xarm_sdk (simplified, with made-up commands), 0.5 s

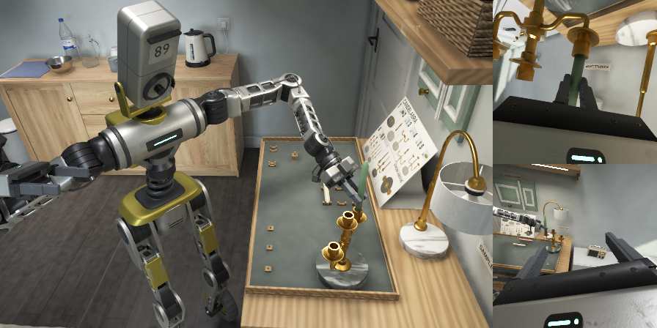R 260 -298 521, 69 72 -7, 69 -63 36, 110. L 540 380 241, 87 -1 -50, 2 100 0, 18. Base. Camera 992 -391 983, -64 50 -58, 64 76 -6
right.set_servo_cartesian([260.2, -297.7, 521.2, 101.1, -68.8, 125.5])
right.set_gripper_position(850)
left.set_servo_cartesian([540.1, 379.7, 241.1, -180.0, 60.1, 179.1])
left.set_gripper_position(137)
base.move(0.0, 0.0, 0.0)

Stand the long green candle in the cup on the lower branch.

left.set_servo_cartesian([540.0, 379.8, 231.2, -180.0, 60.1, 179.0])
left.set_gripper_position(2)
